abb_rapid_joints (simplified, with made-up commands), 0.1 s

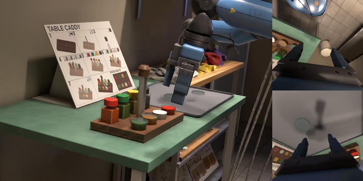R joints 32 1 86 17 -87 -88, 421 -350 64, 15 24 -96, -83 56 1, 68. L joints 7 -34 134 0 -91 0, 267 238 175, 17 2 -98, -12 99 0, 94. Torso joints 830. Base. Camera 46 1283 422, 30 -93 -23, -94 -32 8
T_ROB_R: MoveAbsJ [31.6,1.2,85.6,16.7,-86.8,-88.2], v10, fine, tool0;
T_ROB_R: g_MoveTo 68.2;
T_ROB_L: MoveAbsJ [6.5,-33.5,134.3,-0.3,-90.8,0.4], v10, fine, tool0;
T_ROB_L: g_MoveTo 94.0;
Set_torso [830.2];
Set_base [0.0,0.0,0.0];

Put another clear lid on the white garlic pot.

T_ROB_R: MoveAbsJ [36.6,6.7,76.8,19.2,-84.5,-93.9], v400, fine, tool0;
T_ROB_L: MoveAbsJ [6.7,-33.6,134.3,-0.3,-90.8,0.3], v10, fine, tool0;
Set_base [-0.2,-0.1,0.0];
